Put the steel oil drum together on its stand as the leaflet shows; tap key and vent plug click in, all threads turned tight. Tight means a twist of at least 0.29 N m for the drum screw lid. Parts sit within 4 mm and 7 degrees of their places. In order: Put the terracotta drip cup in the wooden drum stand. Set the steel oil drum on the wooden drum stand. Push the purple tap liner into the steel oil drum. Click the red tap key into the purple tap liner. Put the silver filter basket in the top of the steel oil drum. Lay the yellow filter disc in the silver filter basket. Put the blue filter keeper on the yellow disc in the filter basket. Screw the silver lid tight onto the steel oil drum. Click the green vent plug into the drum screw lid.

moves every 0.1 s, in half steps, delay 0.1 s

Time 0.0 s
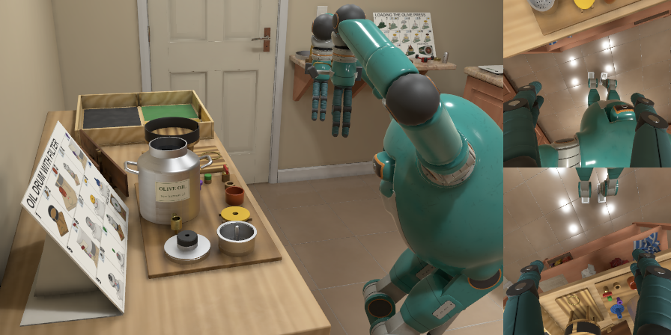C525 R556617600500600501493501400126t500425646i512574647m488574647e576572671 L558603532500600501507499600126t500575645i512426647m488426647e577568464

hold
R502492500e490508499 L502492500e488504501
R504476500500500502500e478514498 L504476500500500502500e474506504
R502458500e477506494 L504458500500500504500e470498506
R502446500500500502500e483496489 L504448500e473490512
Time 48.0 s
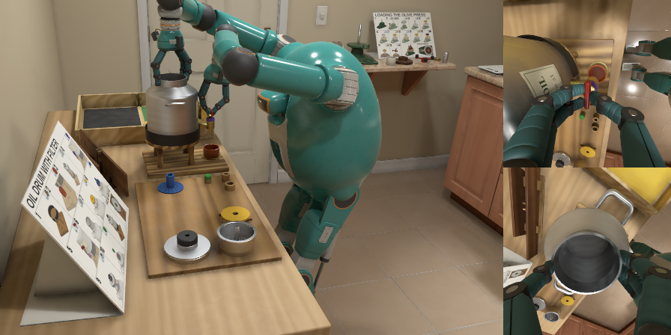C525 R446604620499600501563500577087t500446645i512550646m488550646e463567689 L475630629481598495595520525002t500510645i512490646m488491646e498578558

L498508498t500462471i500531481m500531481
L496512498t500462471
R500520500 L496516496m500531481
L496520496t500463472
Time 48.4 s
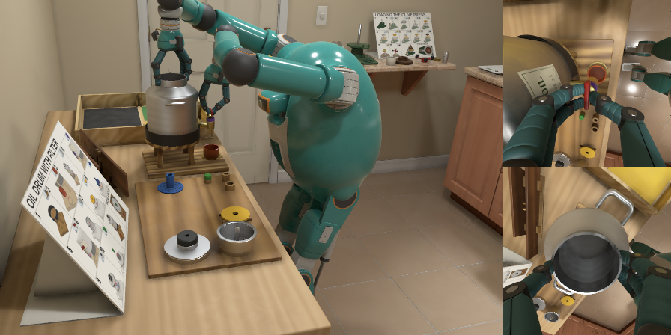C525 R446604620499600501563500577087t500446645i512550646m488550646e463567689 L475630629481598495595520525001t500509644i512491646m488491646e498578558

L496522496
L496520498
L496520498
L496524498
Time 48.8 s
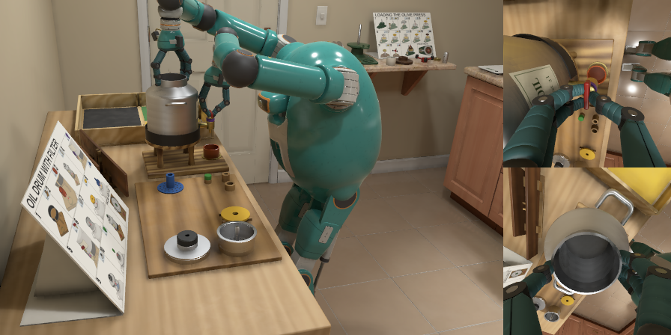C525 R446604620499600501563500577087t500446645i512550646m488550646e463567689 L475632628481598495595520525001t500509644i512490646m488491646e497580558

hold
L494524496
R498520498
hold
R498518498
L494518498t500467477i500528484m500528484
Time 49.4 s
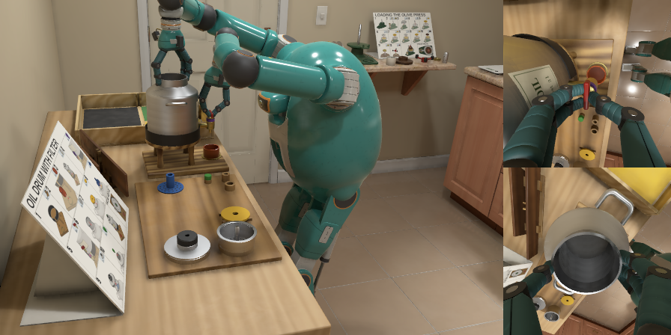C525 R446603620499600501563500577087t500446645i512550646m488550646e463567689 L475632629481598496595519525001t500509644i512490646m488491646e497580557

L494506498t500471482i500524487m500524487
L496500498t500476487i500520491m500520491
L496496498t500481490i500515493m500516493
L498494500t500482491i500513494m500514494
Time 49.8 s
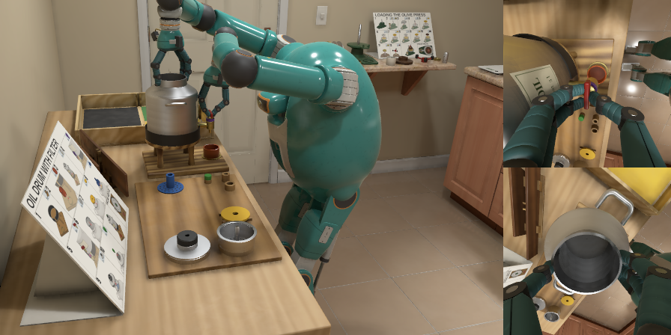C525 R445604620499600501563500577087t500446645i512550646m488550646e463567689 L475632628482598495595519525002t500510644i512490646m488491646e497580558

L498496500t500483492i500512495m500513494
Lt500484492i500511495m500512494
Lt500485493i500510496m500511495
R500518500
R500512500 Lt500486494i500509496m500510496
R500500500 L498498500500498500500
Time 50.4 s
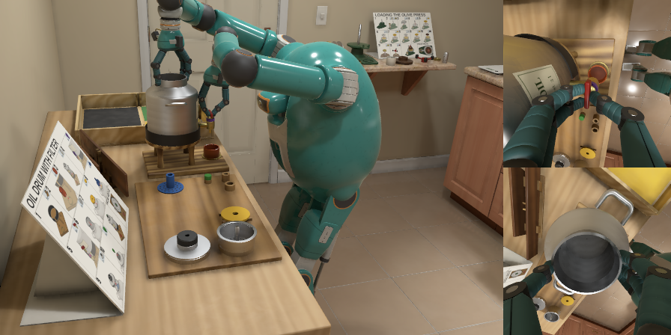C525 R446604620499600501563500577087t500446645i512550646m488550646e463567689 L474631628481598495595520525003t500511645i512490647m488491647e497579558

R500498500t500527498i500479499m500479499 Lt500493497i500505498m500505498
R500496500500498500500t500501500i500499500m500499500 L502498500500500500500t500500499i500501500m500501500
Rt500499500i500501500m500501500 L504500500500502500500t500501500i500498500m500499500
Rt500498500i500503500m500503500 Lt500502500i500497500m500497500
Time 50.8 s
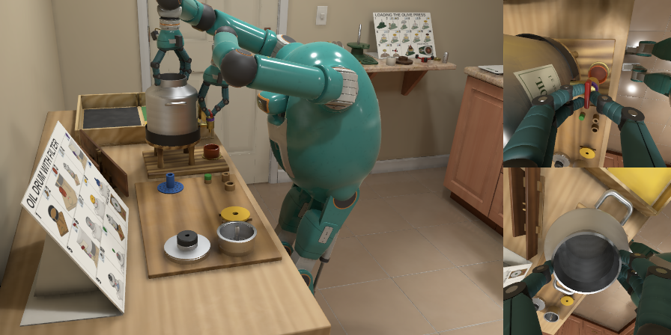C525 R445603620500600502563499578089t500445645i512551646m488551646e463567688 L474631628481598495595520525005t500512645i512490647m488490647e497579558

Rt500498500i500503500m500503500 Lt500503500i500496500m500496500
Rt500493500i500507500m500507500 Lt500503500
R498504500500498500500t500491500i500510500m500509500 Lm500497500
Rt500495500i500507500m500507500
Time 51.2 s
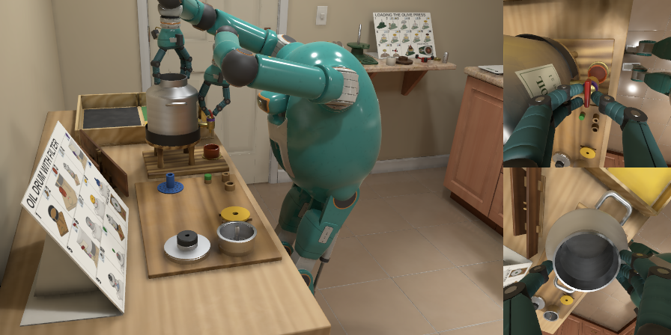C525 R446602620499600501562499578101t500439645i512557647m488557646e463566688 L475631628481598495595520525012t500515646i512486647m488486647e497579558

R500504500500500500500t500499501i500503500m500503500 Lt500501500
hold
hold
Rt500501500
